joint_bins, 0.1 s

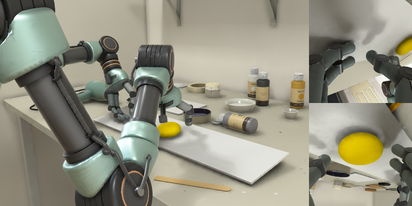R joints 6 20 126 -152 93 77, 520 -251 49, 56 19 -81, -45 89 -10, 90, tips 0 -54 145, 12 53 147, -12 53 146. L joints 63 -19 29 29 -102 107, 581 -81 44, -33 -53 -78, 3 -83 55, 16, tips 0 17 145, 12 -16 147, -12 -16 147. Torso joints 546. Camera -271 -660 340, 84 48 -25, 48 -87 -4

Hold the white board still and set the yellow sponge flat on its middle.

131 129 130 130 132 131 183 128 128 128 128 128 128 128 128 128 128 128 128 128 128 128 55 128 128 128 128 128 128 128 128 128 128
